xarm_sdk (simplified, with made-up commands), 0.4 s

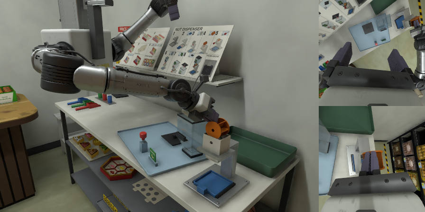R 701 -179 271, 64 47 -61, 77 -40 49, 2. L 462 91 618, 24 9 -97, 34 -94 0, 94. Base. Camera 799 -892 545, -37 88 -31, 92 38 -1
right.set_servo_cartesian([701.2, -179.0, 271.3, 141.0, -38.2, 89.2])
right.set_gripper_position(18)
left.set_servo_cartesian([462.3, 90.5, 617.8, -179.8, -15.1, 19.9])
left.set_gripper_position(850)
base.move(0.0, 0.0, 0.0)

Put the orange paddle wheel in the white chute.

right.set_servo_cartesian([701.2, -180.5, 248.7, 140.9, -38.2, 89.2])
right.set_gripper_position(0)
left.set_servo_cartesian([462.2, 90.6, 617.8, -179.8, -15.1, 19.9])
base.move(0.0, 0.1, 0.0)
